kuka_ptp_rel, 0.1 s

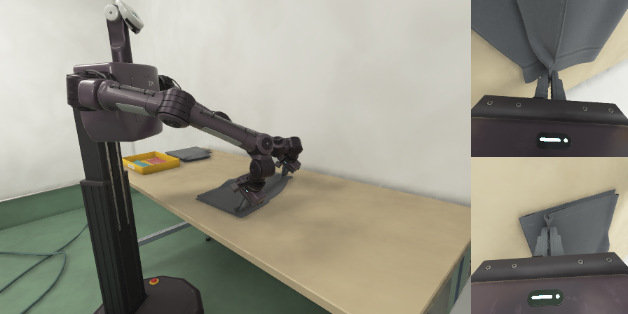R joints 81 3 -122 46 -63 49 80, 488 -16 26, -46 34 -82, -71 42 57, 3. L joints 52 11 -37 25 28 -94 33, 605 404 32, -26 59 -77, -71 43 56, 5. Torso joints 765. Base. Camera 743 -947 455, -27 93 -24, 96 26 -5

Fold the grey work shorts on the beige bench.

R: PTP_REL {A1 -0.61, A2 -1.63, A3 -2.63, A4 -3.23, A5 0.41, A6 4.61, A7 -0.99}
R: GRIP(0.0)
L: PTP_REL {A1 -0.03, A2 0.02, A3 -0.03, A4 0.06, A5 0.04, A6 -0.04, A7 -0.02}
L: GRIP(0.0)
